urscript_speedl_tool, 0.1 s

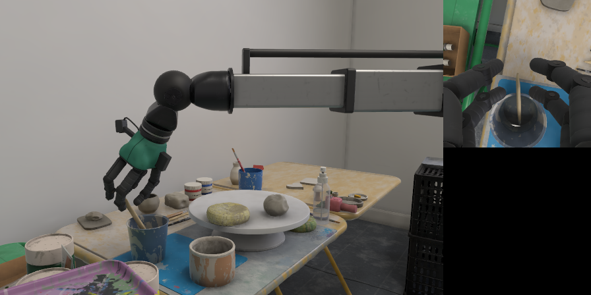R -198 214 708, -46 87 21, 46 3 89, 28, tips 18 -22 147, 18 22 147, -18 22 147, -18 -22 147. Camera 337, 0 16 99, 100 0 0

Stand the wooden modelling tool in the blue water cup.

speedl(in_tool([0.017, -0.002, -0.026, 0.00, 0.00, 0.00]), a=5)
rq_move(198)
set_thumb([0.000, 0.000, 0.000])
set_index([0.000, 0.000, 0.000])
set_middle([0.000, 0.000, 0.000])
set_ring([0.000, 0.000, 0.000])
